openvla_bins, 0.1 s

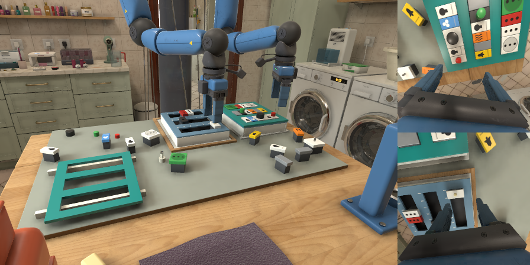R 43 -55 809, -2 91 41, 41 38 -83, 58. L 291 -122 917, -2 91 42, 3 -42 91, 94. Base. Camera 386, 2 -91 -41

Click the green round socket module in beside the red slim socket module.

118 135 112 129 108 119 157 128 128 128 128 128 128 255 128 128 128
